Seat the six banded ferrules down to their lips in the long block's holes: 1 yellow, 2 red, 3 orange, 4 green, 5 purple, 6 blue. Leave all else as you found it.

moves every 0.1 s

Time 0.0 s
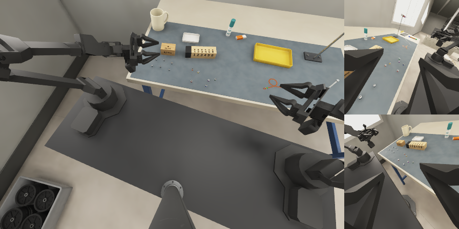C566 R587604317438540568574500568066 L490608369600508504505492400066

R500496501501500501500 L501496501501500499493
L506497503
L516498506502500500491
L531503510502500506500
L547511513502501514493
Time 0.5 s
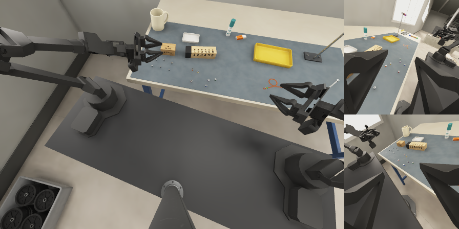C566 R587604317438539568574500568066 L495609371599512504505493400044

L557519513502503524500
L562524512502504531493
L560525511504504534500
L554523511505504533500
L549521512506504531492
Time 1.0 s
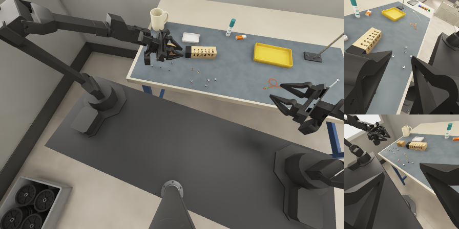C566 R587604317438539568574500568066 L516619374586551499503493400029

L546521513507504530500
L545523513507505531493
L547527514507505532500
L550532515507505534500
L545540516507504530500
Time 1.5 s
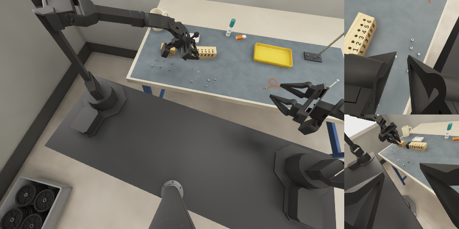C566 R587604317438539568574500568066 L533630379556583499500498400022

L536547513506504523500
L522549508504503515500
L509544502502502508500
L502533499501501504500
L501520499
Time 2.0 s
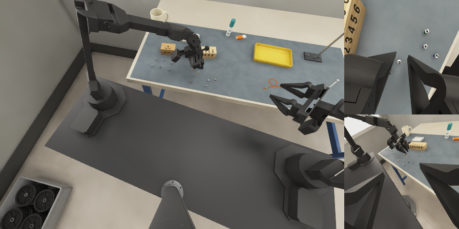C566 R587604317438539568574500568066 L539647382540592500498502400022

L500512499
L501505499
hold
hold
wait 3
L497501500500501500500
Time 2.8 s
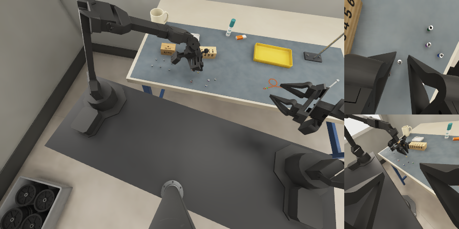C566 R587604317438539568574500568066 L539651382539592501498502400022

L493505501499501501500
L493507501
L495508503
L498506502500499499500
L500504502
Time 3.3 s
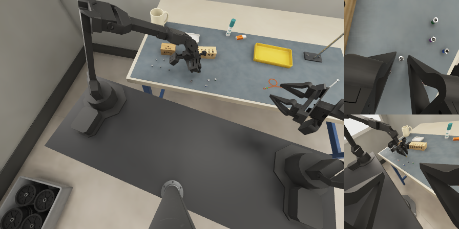C566 R587604317438539568574500568066 L537654381538593499497501400022

L500502501
hold
hold
hold
L501500501
L501501501
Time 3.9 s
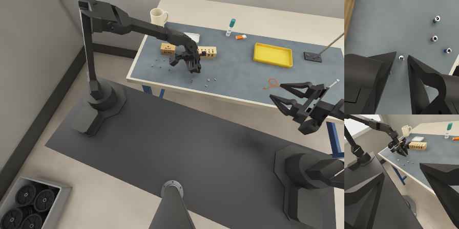C566 R587604317438539568574500568066 L537655381538592500497501400022

hold
L501500500
hold
L501498500500500499478
hold
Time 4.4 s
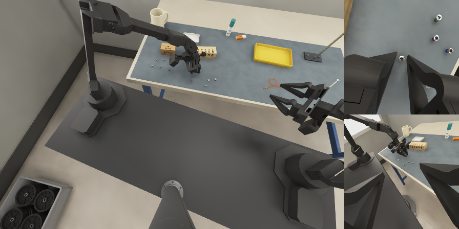C566 R587604317438539568574500568066 L537656381538592500497501400009

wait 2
L502495501501500499500
L505479502502500497500
L508462503502500494500
L509455503
L509452503503500493500
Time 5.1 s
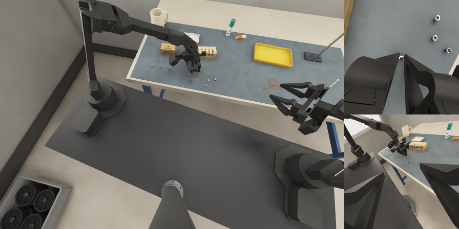C566 R587604317438539568574500568066 L537654381538593499497501400009

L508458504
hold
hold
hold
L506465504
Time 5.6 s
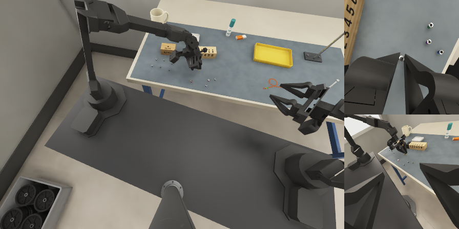C566 R587604317438539568574500568066 L537650382538592500497501400009

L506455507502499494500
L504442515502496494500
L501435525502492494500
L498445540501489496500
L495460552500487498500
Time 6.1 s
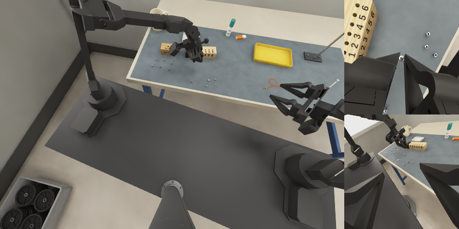C566 R587604317438539568574500568066 L537640387539592502503501400009

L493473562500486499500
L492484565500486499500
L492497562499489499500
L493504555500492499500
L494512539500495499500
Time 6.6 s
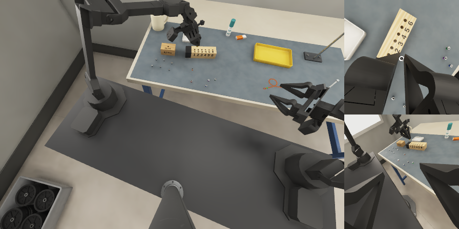C566 R587604317438540568574500568066 L534636409538592507519500402009

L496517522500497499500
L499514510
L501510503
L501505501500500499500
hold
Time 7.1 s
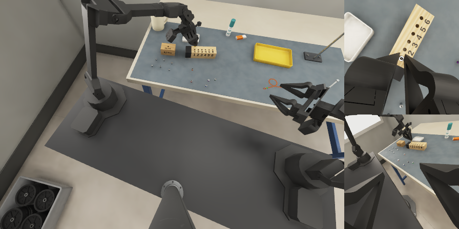C566 R587604317438540568574500568066 L532642414537593507521499402009

hold
hold
hold
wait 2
L502486502502500494500
L503477502504500489500
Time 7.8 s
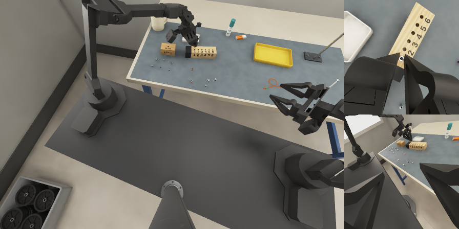C566 R587604317438540568574500568066 L533643414538592507520499402009

L503475502504501486500
L503471502505500484500
L503471501505500484500
L503476501504500485500
L502486501503500490500
